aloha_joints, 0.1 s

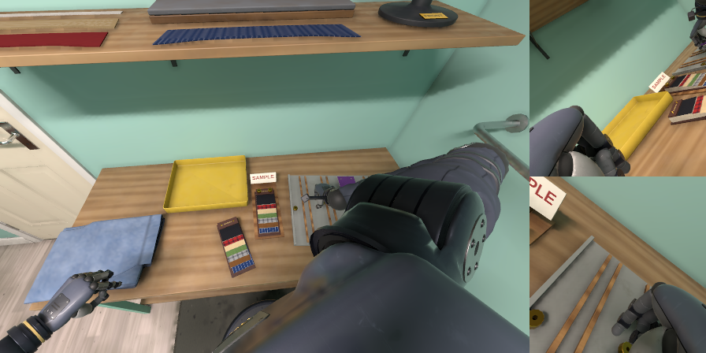R joints -34 72 -23 103 -7 -44 115, 286 -513 53, 0 0 -100, 74 -67 0, 14, tips 14 26 124, 15 67 126, 6 44 74, -10 40 66, -22 39 59. L joints 6 47 -25 97 110 -48 -78, 451 176 190, 18 -46 -87, -30 81 -50, 0, tips 21 -44 80, 18 -48 125, 6 -44 75, -10 -40 66, -22 -38 60. Torso joints 870. Base. Head -42 52. Camera 106 -50 795, 46 -41 -79, -67 -74 0
[0.097, 0.816, -0.431, 1.699, 1.916, -0.834, -1.368, 0.00, 0.021, -0.044, 0.080, 0.018, -0.048, 0.125, 0.006, -0.044, 0.075, -0.010, -0.040, 0.066, -0.022, -0.038, 0.060, -0.601, 1.257, -0.408, 1.790, -0.125, -0.763, 2.010, 0.14, 0.014, 0.026, 0.124, 0.015, 0.067, 0.126, 0.006, 0.044, 0.074, -0.010, 0.040, 0.066, -0.022, 0.039, 0.059, 0.870, 0.000, 0.000, 0.000, -0.735, 0.906]

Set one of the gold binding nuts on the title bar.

[0.097, 0.816, -0.431, 1.699, 1.915, -0.833, -1.368, 0.00, 0.021, -0.044, 0.080, 0.018, -0.048, 0.125, 0.007, -0.044, 0.074, -0.010, -0.040, 0.067, -0.022, -0.038, 0.060, -0.618, 1.270, -0.397, 1.771, -0.128, -0.736, 2.027, 0.14, 0.014, 0.026, 0.124, 0.015, 0.067, 0.126, 0.006, 0.043, 0.074, -0.010, 0.040, 0.066, -0.021, 0.039, 0.059, 0.870, 0.000, 0.000, 0.000, -0.734, 0.906]
